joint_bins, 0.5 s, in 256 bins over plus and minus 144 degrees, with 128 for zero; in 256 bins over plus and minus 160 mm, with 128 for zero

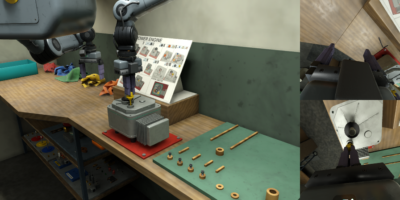R joints 89 24 -112 118 -70 -11 -54, 346 -89 216, 0 0 -100, 83 -56 0, 9. L joints 41 -7 25 59 -78 -112 61, 590 229 193, 0 0 -100, 0 -100 0, 94. Torso joints 656. Base. Camera -513 -499 521, 88 34 -34, 34 -94 -4

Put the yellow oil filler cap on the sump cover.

126 127 127 126 130 126 126 1 128 128 128 128 128 128 128 255 128 128 128 128
